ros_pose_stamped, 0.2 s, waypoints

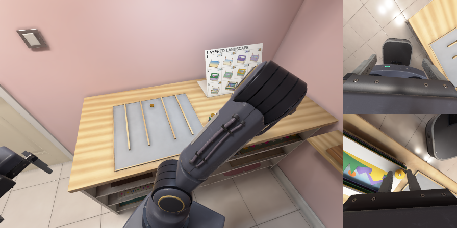R -56 -579 76, 0 0 -100, 20 98 0, 33. L 376 -12 292, 0 0 -100, 0 -100 0, 110. Base. Head -64 48. Camera 4 -73 691, 29 -61 -74, -90 -43 0
right_pose: {position: {x: -0.0562, y: -0.5789, z: 0.0762}, orientation: {x: -0.102, y: -0.995, z: 0.000, w: 0.002}}
right_gripper: {position: 0.0328}
left_pose: {position: {x: 0.3763, y: -0.0124, z: 0.2916}, orientation: {x: -1.000, y: 0.000, z: 0.001, w: 0.001}}
left_gripper: {position: 0.1100}
base: {forward: 0.0000, left: 0.0000, turn_left: 0.000}
head: {pan: -1.126, tilt: 0.833}

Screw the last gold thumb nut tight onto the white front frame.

right_pose: {position: {x: -0.0505, y: -0.5795, z: 0.0984}, orientation: {x: -0.100, y: -0.995, z: 0.002, w: 0.003}}
left_pose: {position: {x: 0.3762, y: -0.0123, z: 0.2918}, orientation: {x: -1.000, y: 0.000, z: 0.001, w: 0.000}}
base: {forward: 0.0001, left: 0.0000, turn_left: 0.000}
head: {pan: -1.123, tilt: 0.834}
